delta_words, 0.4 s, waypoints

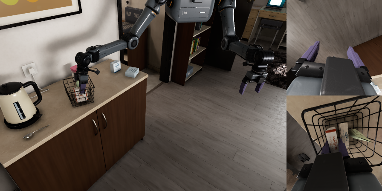R -373 681 979, -18 98 -8, -44 0 90, 29. L 627 604 892, 0 100 0, -98 0 -19, 94. Base. Camera 776, 1 59 81, 100 -2 0

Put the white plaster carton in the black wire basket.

R down 11 tipaway 0 close 10 L right 0 B500500500
